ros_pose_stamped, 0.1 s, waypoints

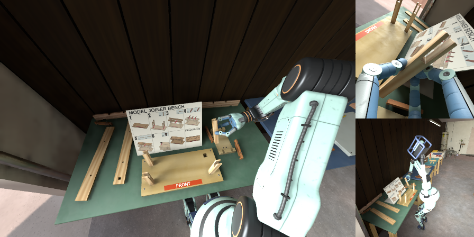R 356 -62 175, -5 94 -34, 100 6 1, 14, tips 0 -23 146, 0 9 139, -11 6 144. Base. Head -10 52. Camera 47 197 709, 61 -11 -79, -17 -99 0
pose: {position: {x: 0.3561, y: -0.0615, z: 0.1754}, orientation: {x: -0.560, y: -0.597, z: -0.395, w: 0.416}}
gripper: {position: 0.0137}
thumb: {thumb_x: 0.0000, thumb_y: -0.0231, thumb_z: 0.1462}
index: {index_x: 0.0000, index_y: 0.0087, index_z: 0.1394}
middle: {middle_x: -0.0110, middle_y: 0.0065, middle_z: 0.1440}
base: {forward: 0.0000, left: 0.0000, turn_left: 0.000}
head: {pan: -0.173, tilt: 0.906}

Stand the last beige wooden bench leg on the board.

pose: {position: {x: 0.3012, y: -0.0269, z: 0.1756}, orientation: {x: -0.513, y: -0.547, z: -0.453, w: 0.482}}
gripper: {position: 0.0000}
thumb: {thumb_x: 0.0010, thumb_y: 0.0070, thumb_z: 0.1291}
index: {index_x: -0.0083, index_y: -0.0107, index_z: 0.1265}
middle: {middle_x: 0.0005, middle_y: -0.0171, middle_z: 0.1307}
base: {forward: 0.0002, left: -0.0003, turn_left: 0.000}
head: {pan: -0.172, tilt: 0.901}
